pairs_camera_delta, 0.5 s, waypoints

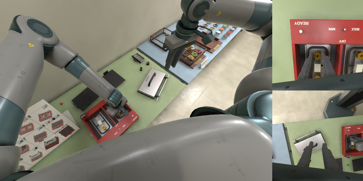R 171 -123 525, 0 49 87, -87 43 -24, 30. L -110 158 739, 0 48 88, -61 69 -38, 25. Base. Camera 779, 0 -48 -87

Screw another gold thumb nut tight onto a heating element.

R: position x=+0 y=+0 z=+0 | L: position x=+1 y=+1 z=+0 rotation rx=-0.1 ry=+29.3 rz=+53.0 grip=-9 | base forward=+0 left=+0 turn_left=+0.0
